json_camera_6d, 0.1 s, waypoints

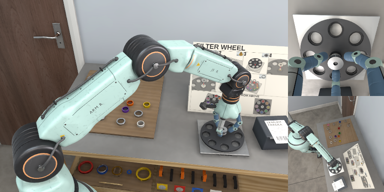R 306 127 1069, 2 78 63, 55 -53 64, 38, tips 0 -27 147, 23 14 147, -24 14 147. Base. Camera 829, -2 -78 -63
{"arm": {"position": [0.306, 0.127, 1.069], "rotation": [-0.833, -0.336, 0.439, 0.553, -0.532, 0.642], "gripper": 0.038, "thumb": [0.000, -0.027, 0.147], "index": [0.023, 0.014, 0.147], "middle": [-0.024, 0.014, 0.147]}, "base": [0.000, 0.000, 0.000]}

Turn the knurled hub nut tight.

{"arm": {"position": [0.306, 0.127, 1.068], "rotation": [-0.991, -0.068, 0.114, 0.132, -0.624, 0.770], "gripper": 0.038, "thumb": [0.000, -0.027, 0.147], "index": [0.023, 0.014, 0.147], "middle": [-0.024, 0.014, 0.147]}, "base": [-0.001, 0.000, 0.000]}
